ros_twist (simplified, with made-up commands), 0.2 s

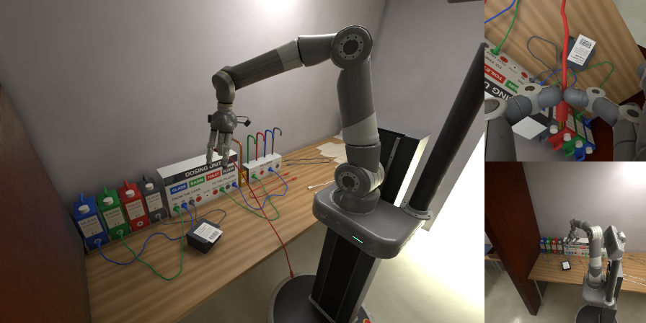R 323 -431 442, 11 -2 -99, 71 70 7, 0, tips 0 -16 158, 30 96 176, 0 8 161, -30 97 175. Base. Camera 729 266 841, -51 -71 -48, -81 59 -1

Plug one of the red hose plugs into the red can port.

twist: {linear: {x: 0.000, y: 0.000, z: 0.000}, angular: {x: 0.00, y: 0.00, z: 0.00}}
gripper: {position: 0.000}
thumb: {thumb_x: 0.000, thumb_y: 0.000, thumb_z: 0.000}
index: {index_x: 0.000, index_y: -0.011, index_z: 0.000}
middle: {middle_x: 0.000, middle_y: 0.000, middle_z: 0.000}
ring: {ring_x: 0.000, ring_y: -0.006, ring_z: 0.000}
cmd_vel: {linear: {x: 0.297, y: 0.000}, angular: {z: 0.00}}
